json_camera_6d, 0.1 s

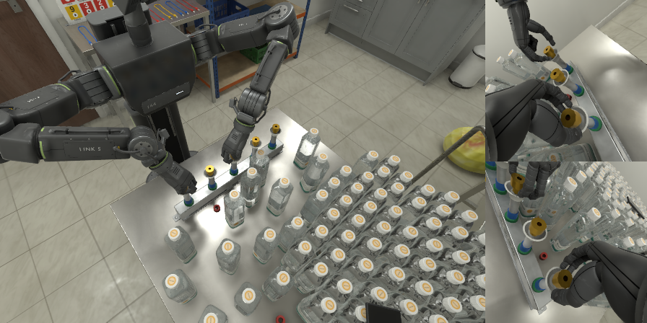R -184 74 739, -17 51 84, 91 41 -6, 34, tips 12 16 105, 20 62 105, 5 63 105, -8 34 50, -18 34 45. L -30 -25 814, 8 47 88, 65 -70 31, 35, tips 14 -15 104, 21 -63 105, 5 -63 105, -8 -34 50, -18 -33 44. Base. Camera 823, 3 -57 -82
{"right": {"position": [-0.184, 0.074, 0.739], "rotation": [0.372, -0.758, 0.536, 0.912, 0.407, -0.059], "gripper": 0.034, "thumb": [0.012, 0.016, 0.105], "index": [0.020, 0.062, 0.105], "middle": [0.005, 0.063, 0.105], "ring": [-0.008, 0.034, 0.050], "little": [-0.018, 0.034, 0.045]}, "left": {"position": [-0.030, -0.025, 0.814], "rotation": [-0.757, -0.545, 0.362, 0.649, -0.695, 0.310], "gripper": 0.035, "thumb": [0.014, -0.015, 0.104], "index": [0.021, -0.063, 0.105], "middle": [0.005, -0.063, 0.105], "ring": [-0.008, -0.034, 0.050], "little": [-0.018, -0.033, 0.044]}, "base": [0.000, 0.000, 0.000]}

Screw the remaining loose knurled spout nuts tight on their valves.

{"right": {"position": [-0.183, 0.074, 0.737], "rotation": [-0.261, -0.798, 0.544, 0.951, -0.117, 0.285], "gripper": 0.036, "thumb": [0.012, 0.015, 0.105], "index": [0.020, 0.063, 0.105], "middle": [0.005, 0.064, 0.105], "ring": [-0.008, 0.034, 0.054], "little": [-0.017, 0.032, 0.048]}, "left": {"position": [-0.032, -0.027, 0.813], "rotation": [-0.997, -0.075, 0.024, 0.078, -0.890, 0.449], "gripper": 0.036, "thumb": [0.014, -0.015, 0.104], "index": [0.020, -0.064, 0.105], "middle": [0.005, -0.064, 0.105], "ring": [-0.008, -0.033, 0.053], "little": [-0.018, -0.033, 0.047]}, "base": [0.000, 0.000, 0.000]}
